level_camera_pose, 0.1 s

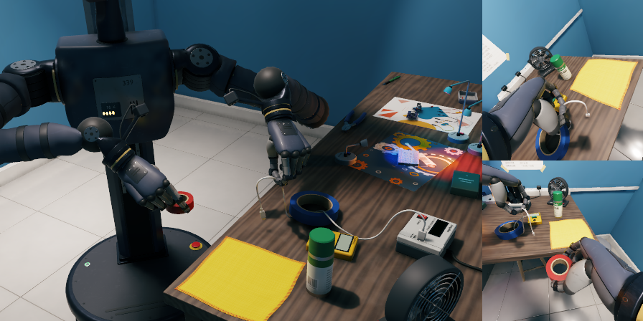R -148 579 910, 48 82 32, 55 0 -84, 37, tips 15 12 124, 15 81 126, 7 45 62, -10 43 56, -22 42 50. L 71 538 901, -9 98 -16, -42 11 90, 0, tips 18 -39 106, 20 -51 108, 7 -45 63, -10 -43 56, -22 -41 51. Camera 652, -1 47 88, 100 2 0
R463645477548582532555500416037t500500500i500500500m500500500r500500500l500500500 L518635475491598484458511590000t500500500i500500500m500500500r500500500l500500500

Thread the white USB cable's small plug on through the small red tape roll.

R469647477549582530553499415021t501519498i502483498r500499500l500500501 L515630475482596480468514594000t500490495i501509494m500500501l501501501
